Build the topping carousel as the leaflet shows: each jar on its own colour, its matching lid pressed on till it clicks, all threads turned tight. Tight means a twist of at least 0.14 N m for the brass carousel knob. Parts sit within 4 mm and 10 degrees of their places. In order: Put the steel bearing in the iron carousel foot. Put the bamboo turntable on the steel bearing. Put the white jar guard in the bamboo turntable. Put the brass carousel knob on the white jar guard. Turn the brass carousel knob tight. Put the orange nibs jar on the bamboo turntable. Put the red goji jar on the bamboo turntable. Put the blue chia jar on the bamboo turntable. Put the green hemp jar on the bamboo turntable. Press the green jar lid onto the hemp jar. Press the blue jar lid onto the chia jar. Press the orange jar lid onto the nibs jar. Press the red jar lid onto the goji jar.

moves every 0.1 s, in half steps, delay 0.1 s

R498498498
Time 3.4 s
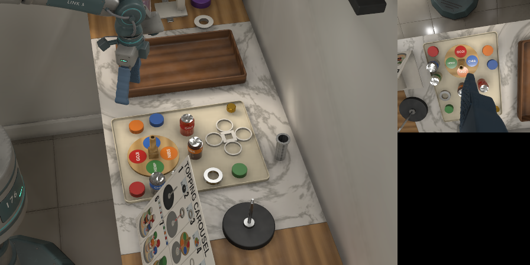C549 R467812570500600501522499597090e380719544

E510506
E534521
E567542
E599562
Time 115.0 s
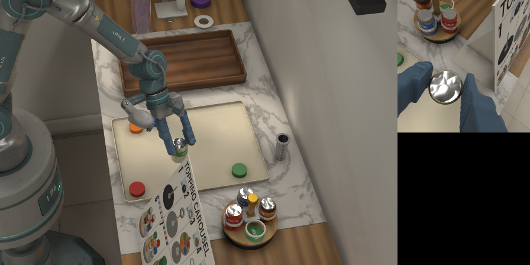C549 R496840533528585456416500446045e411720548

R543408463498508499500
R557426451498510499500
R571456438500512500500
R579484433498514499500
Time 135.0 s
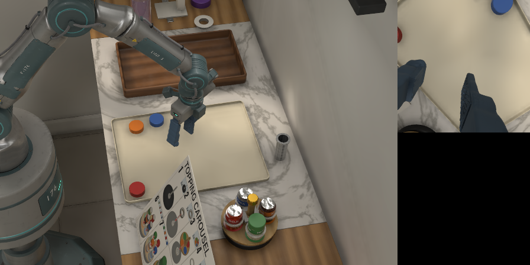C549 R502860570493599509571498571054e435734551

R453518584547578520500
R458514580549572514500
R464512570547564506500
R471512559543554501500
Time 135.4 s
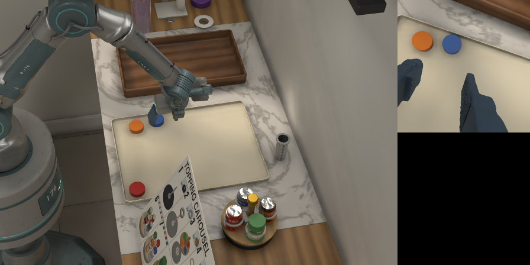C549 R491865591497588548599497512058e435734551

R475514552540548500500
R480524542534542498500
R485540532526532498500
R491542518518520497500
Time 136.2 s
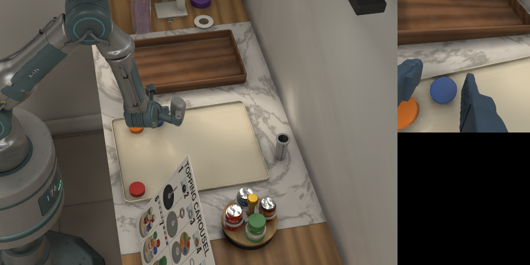C549 R486877603522569569595500470058e444742553

R497500499
R501512502502500499500
R502524508
R500532506
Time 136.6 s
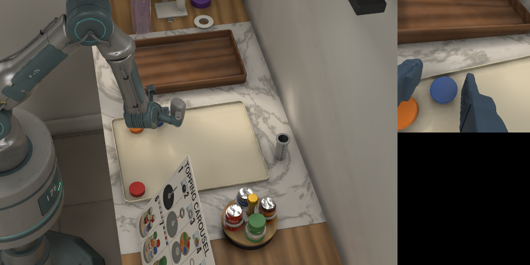C549 R486878604522568570595500470058e445743554

R497534503
R494528500
R494520500
R496508499
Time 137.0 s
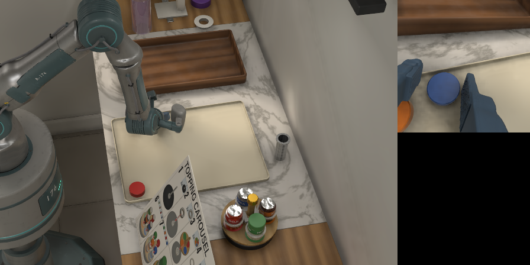C549 R486886605522568570595500470058e451750555

hold
hold
R497498499500502500460
R497498499500502500460
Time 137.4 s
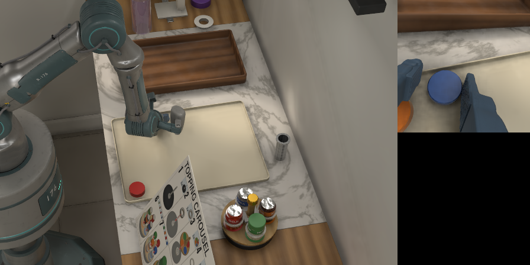C549 R486887605522568570595500470058e452751556

R497498499500500500460
R497496499499500498460
R497496499499500498490
R498498499500500500490
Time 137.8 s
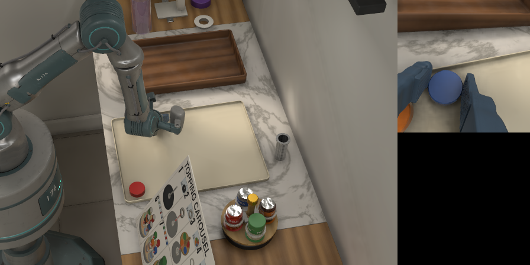C549 R486887605523568569595499470046e451751556

R498498499500500500490
hold
hold
hold
hold
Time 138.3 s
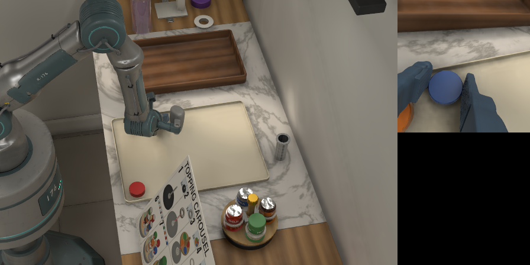C549 R486887605523568569595499470046e451751556

R499476498
R499452498500498500500
R502424491496492499500
R504412486488482501500
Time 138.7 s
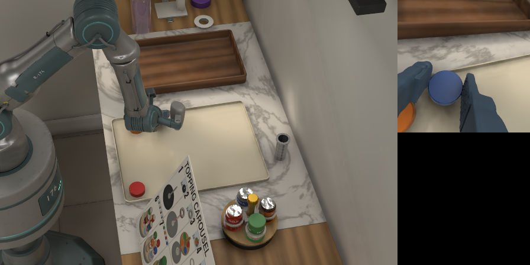C549 R486881605522569569596499471046e448747555

R509430477478468502500
R516458466470458502500
R522474459466452502500
R525482453460444497500
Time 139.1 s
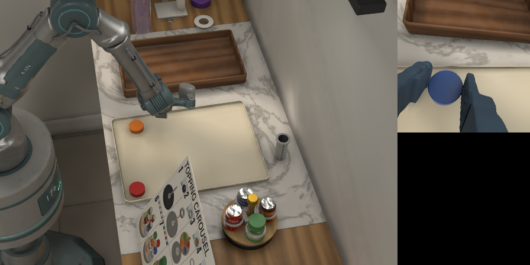C549 R489868599504580559600497497046e437735552

R527490446454436491500
R534494437452428485500
R539492430453420481500
R543490427458412476500
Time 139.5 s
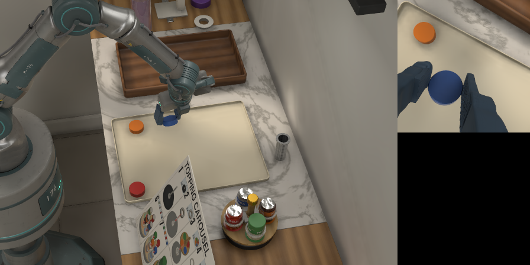C549 R496866587490596527588496547046e437736554

R546490427469406474500
R549488428480402478500
R550488426488400484500
R549490427494398492500
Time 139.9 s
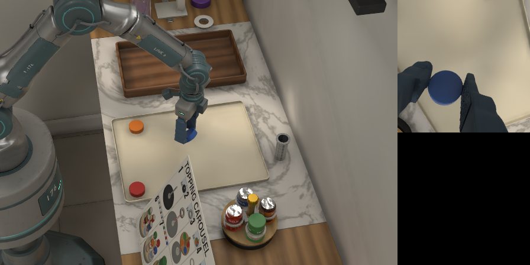C549 R507863571498600503536498593046e438737555

R549490429497398497500
R547488429498398500500
R547486429498398502500
R544486430491400508500
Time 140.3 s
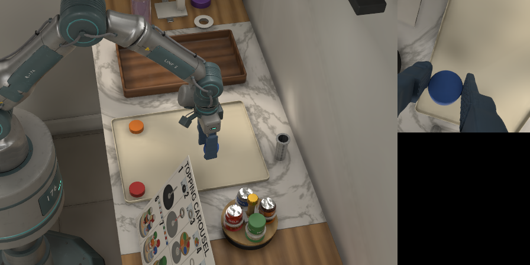C549 R518861556500600500460500592046e442739549

R542488429479404518500
R541488430462410523500
R542488431447416524500
R538484435437422519500
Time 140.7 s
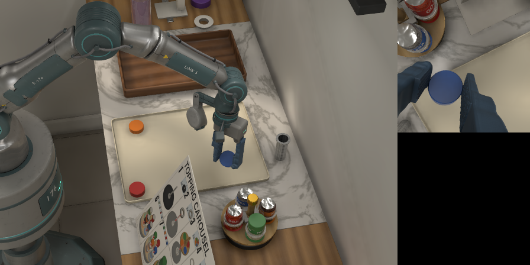C549 R528859540492597478410502543046e450747547

R537482437429428511500
R535482444429436505500
R531488456436446502500
R524498470452458500500
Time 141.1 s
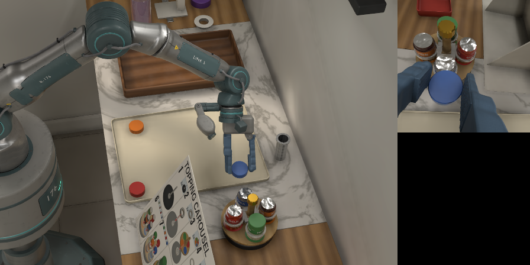C549 R537856527507574433400502492046e454754555

R514510485472474499500
R504516493488488499500
R499508497496496499500
hold
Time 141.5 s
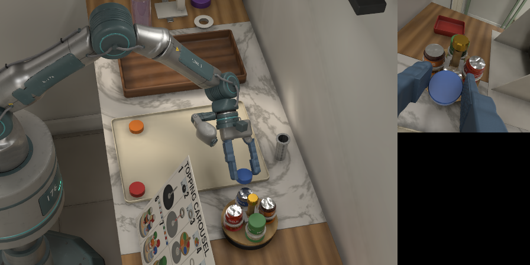C549 R540858524519560423403499475046e456758559

hold
hold
R499502485
R501506471
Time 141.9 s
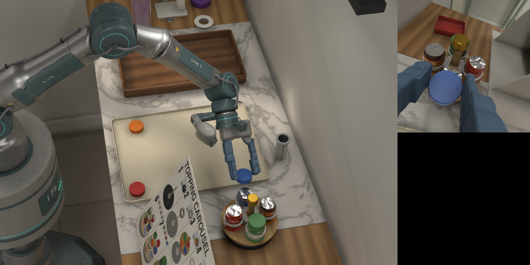C549 R540859523519560423403499475046e456758558

R502508463
R502510465
R500512475498500499500
R501510485
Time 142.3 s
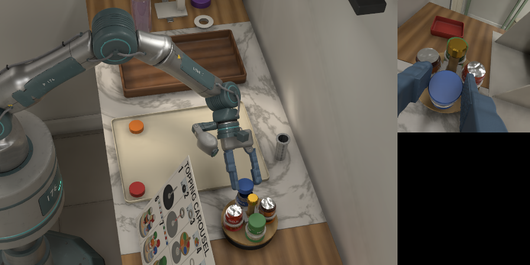C549 R541861516519560422403499475046e458760555

R500506494
R498502495
R498500493
R498498493502500501500
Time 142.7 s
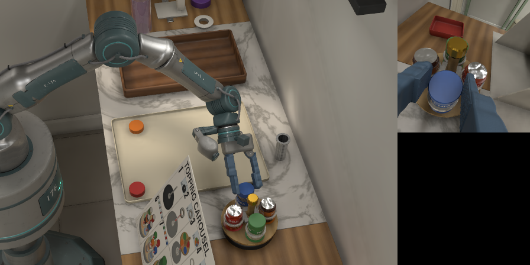C549 R541863515519560422403499475046e459761554

R499500496506500500500
R499502497510500501500
R497504497514500502500
R497506497516500503500
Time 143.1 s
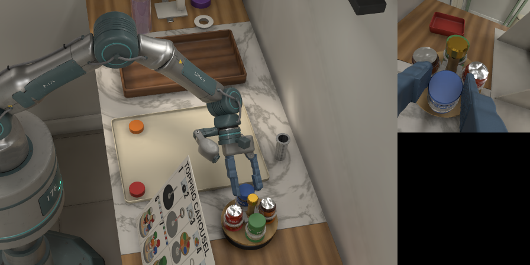C549 R541864515518565426403499475046e458759552

R497512497510500503500
R499520498504500501500
R499522498
R497528497
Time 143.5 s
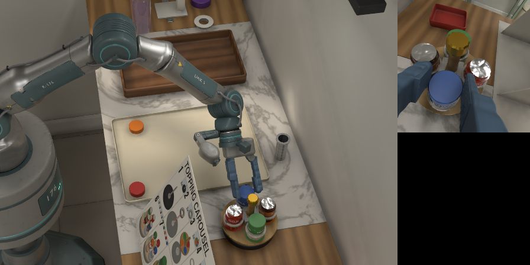C549 R541865514518568429403500475046e459760551

R497528497
R499526496
hold
R497518497
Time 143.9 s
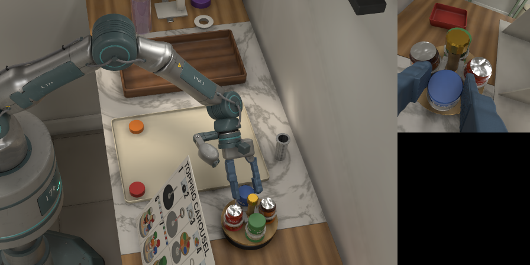C549 R541867514519568429403501475046e459761551

R496506499
R496490501
R496478501
R496470501
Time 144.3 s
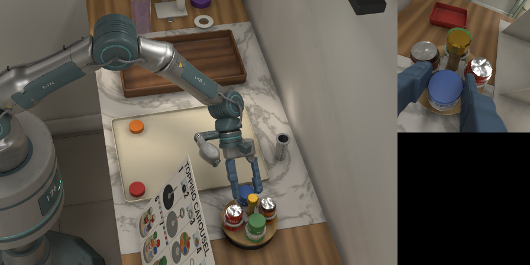C549 R542866514517569429403499475046e459760551

R494476498
hold
hold
hold
R498496499500500500508
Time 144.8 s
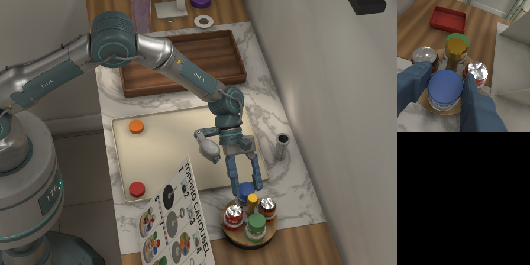C549 R541863514517569429403499475046e457758551

hold
hold
hold
hold
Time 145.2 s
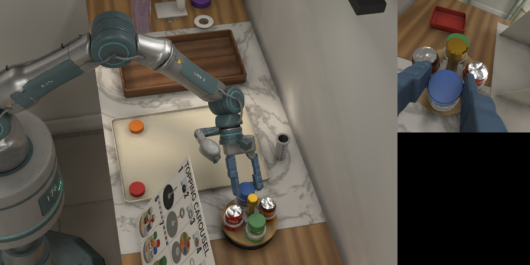C549 R541863514517569429403499475046e457758551

hold
R496506499
R496514499
R498516499
R498512499501500498510
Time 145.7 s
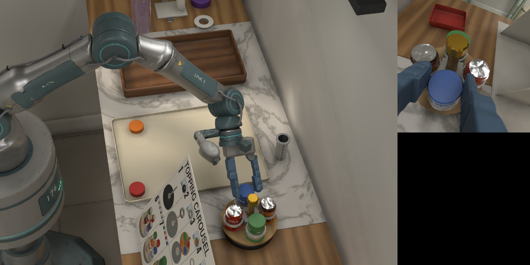C549 R541866514517569429403499475046e458759551

R498506499501500498508
R496500499500500500500
hold
hold
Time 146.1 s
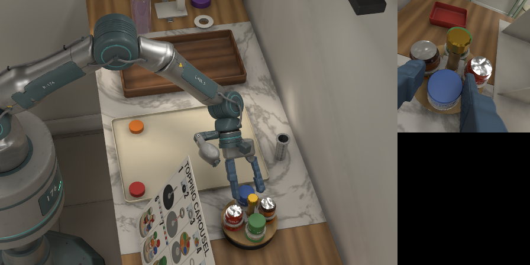C549 R541867514517568429403499475054e459760551

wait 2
R494476498
R492454500
R488430505506506500500
R481422515517516499500
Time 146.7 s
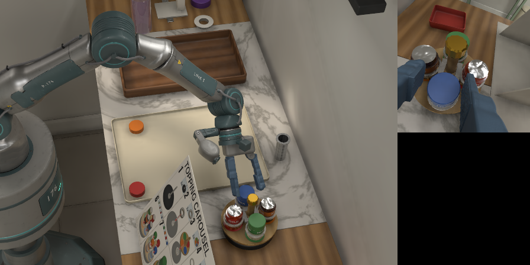C549 R541862515517568429403499475054e457757551

R460446541540538499500
R437484569560560498500
R428510585567570493500
R428520589565574490500
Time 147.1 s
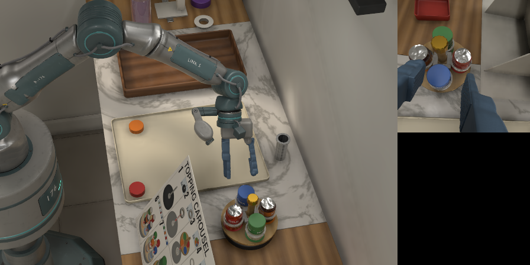C549 R533852524502585448400504502054e450748549

R427520589556576486500
R429520588545578482500
R428518588531578482500
R428518585522578487500
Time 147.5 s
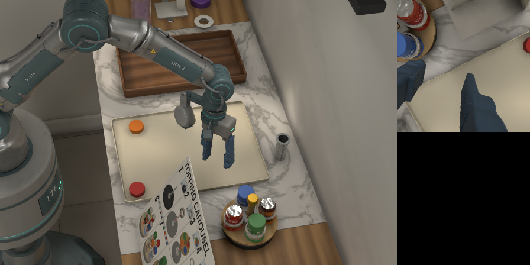C549 R516857545496600491422503562054e439737546

R428518584514578492500
R430520582507578495500
R428520581504578498500
R428518579503576499500
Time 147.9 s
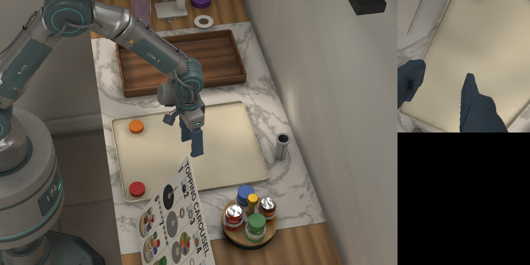C549 R501861564501600499470501595054e431731553

R428516580502576500500
R427518580502576500504
R429518579502576500500
R429518578502576500500
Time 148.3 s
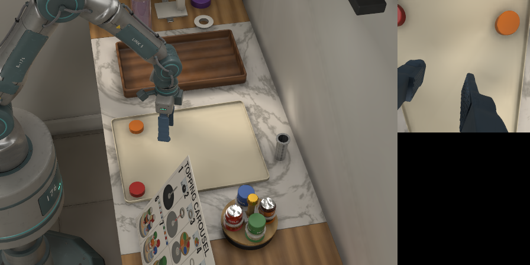C549 R485866582501600499527500596054e426729562

R430520577503576501500
R434526572501570502500
R451538551501552502500
R468548531503532500500
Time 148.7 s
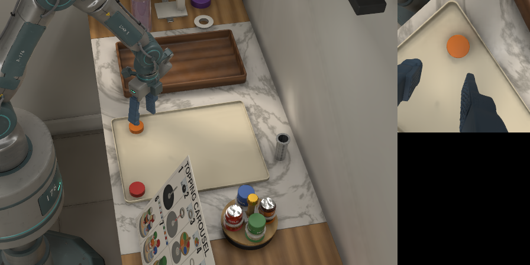C549 R473870596501600499570500572058e423730569

R485542514503514500500
R495530503
R497514498500500500500
R497502498
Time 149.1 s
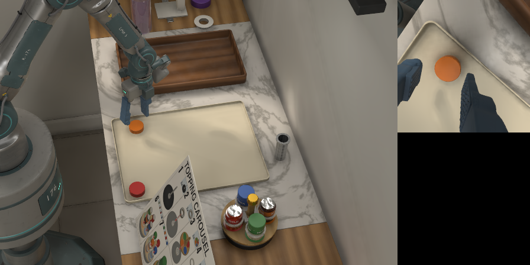C549 R469880601500600500579500561058e427734575

hold
hold
R497512498
R496526495
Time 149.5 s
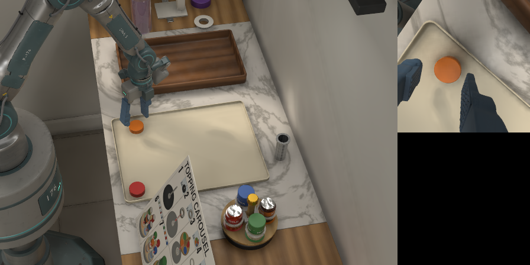C549 R469880601500600499579500561058e427734575

R496534495
R497534498501500498500
R495530496
R494520495
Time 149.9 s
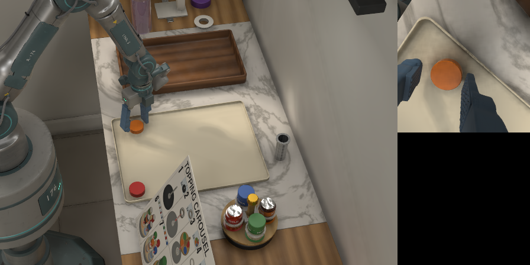C549 R468887600500600500579500561058e431739577

hold
hold
hold
R498498499500500500460
